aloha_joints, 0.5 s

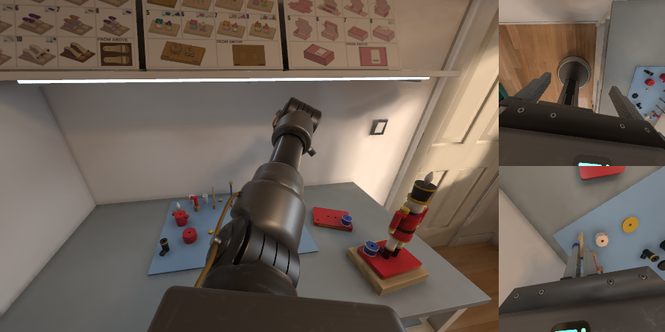R joints 38 117 -105 51 -43 53 48, -63 -880 174, 0 -1 -100, 6 100 -1, 7. L joints 161 -12 -138 77 -26 80 -162, 457 -24 503, 0 0 -100, 0 -100 0, 110. Torso joints 710. Base. Head -85 28. Camera 59 -92 635, 8 -88 -47, -100 -9 0
[2.802, -0.211, -2.408, 1.342, -0.446, 1.392, -2.826, 1.00, 0.669, 2.037, -1.838, 0.885, -0.757, 0.932, 0.844, 0.06, 0.710, 0.000, 0.000, 0.000, -1.483, 0.485]

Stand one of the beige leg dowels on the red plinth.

[2.802, -0.211, -2.407, 1.343, -0.446, 1.392, -2.825, 1.00, 0.895, 2.260, -2.042, 1.009, -0.807, 0.861, 0.857, 0.00, 0.710, 0.000, 0.000, 0.000, -1.483, 0.485]
